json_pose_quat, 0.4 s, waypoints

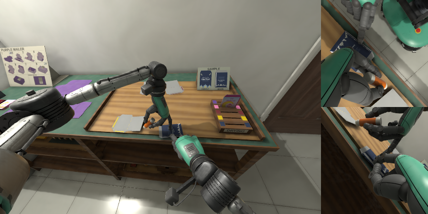R 421 51 764, 39 14 -91, 71 59 39, 0, tips 33 78 94, 29 110 121, 6 40 64, -9 37 59, -22 38 54. L 469 195 827, -22 60 -77, 9 80 59, 12, tips 16 -32 124, 21 -59 127, 4 -58 126, -20 -137 103, -20 -37 55. Base. Head 18 29. Camera 189 28 1204, 69 27 -67, 30 -95 -7
{"right": {"position": [0.421, 0.051, 0.764], "rotation": [0.145, 0.428, 0.879, 0.153], "gripper": 0.000, "thumb": [0.033, 0.078, 0.094], "index": [0.029, 0.110, 0.121], "middle": [0.006, 0.040, 0.064], "ring": [-0.009, 0.037, 0.059], "little": [-0.022, 0.038, 0.054]}, "left": {"position": [0.469, 0.195, 0.827], "rotation": [0.121, -0.009, -0.941, -0.316], "gripper": 0.012, "thumb": [0.016, -0.032, 0.124], "index": [0.021, -0.059, 0.127], "middle": [0.004, -0.058, 0.126], "ring": [-0.020, -0.137, 0.103], "little": [-0.020, -0.037, 0.055]}, "base": [0.000, 0.000, 0.000], "head": [0.315, 0.511]}

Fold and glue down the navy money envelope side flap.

{"right": {"position": [0.427, 0.054, 0.756], "thumb": [0.033, 0.078, 0.095], "little": [-0.021, 0.038, 0.054]}, "left": {"position": [0.468, 0.196, 0.823], "rotation": [0.128, -0.010, -0.936, -0.328], "gripper": 0.000, "thumb": [0.017, -0.043, 0.121], "index": [0.021, -0.051, 0.124], "middle": [0.004, -0.053, 0.123], "ring": [-0.022, -0.139, 0.102]}}
